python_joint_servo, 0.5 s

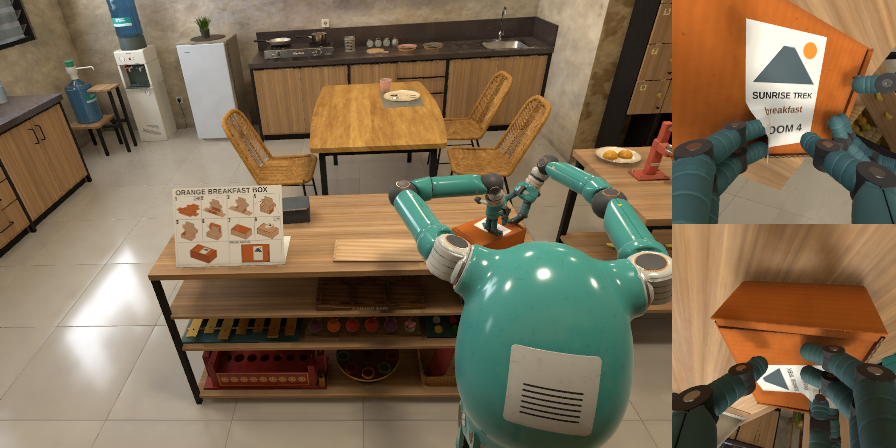R joints 118 27 -84 35 -50 82 -14, 632 36 904, -18 48 -86, -73 -65 -21, 29, tips 0 -23 146, 12 22 146, -12 22 147. L joints 108 60 -70 110 -101 72 40, 549 64 907, 33 -25 -91, 73 -54 41, 28, tips 0 24 145, 12 -22 146, -12 -22 147. Torso joints 387. Base. Camera -889 245 1813, 80 25 -54, 26 -96 -6
right.servo_j([2.068, 0.470, -1.464, 0.603, -0.880, 1.437, -0.252])
right.gripper.move(0.029)
right.move_thumb(0.000, -0.023, 0.146)
right.move_index(0.012, 0.022, 0.146)
right.move_middle(-0.012, 0.022, 0.147)
left.servo_j([1.883, 1.052, -1.222, 1.922, -1.758, 1.254, 0.705])
left.gripper.move(0.028)
left.move_thumb(0.000, 0.024, 0.145)
left.move_index(0.012, -0.022, 0.146)
left.move_middle(-0.012, -0.022, 0.147)
torso.move(0.387)
base.move(0.000, 0.000, 0.000)

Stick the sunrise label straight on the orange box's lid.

right.servo_j([2.056, 0.465, -1.465, 0.604, -0.881, 1.429, -0.257])
right.gripper.move(0.036)
right.move_index(0.012, 0.037, 0.150)
right.move_middle(-0.012, 0.022, 0.146)
left.servo_j([1.878, 1.057, -1.218, 1.922, -1.755, 1.243, 0.676])
left.gripper.move(0.027)
left.move_thumb(0.000, 0.022, 0.145)
left.move_index(0.012, -0.020, 0.146)
left.move_middle(-0.012, -0.020, 0.147)
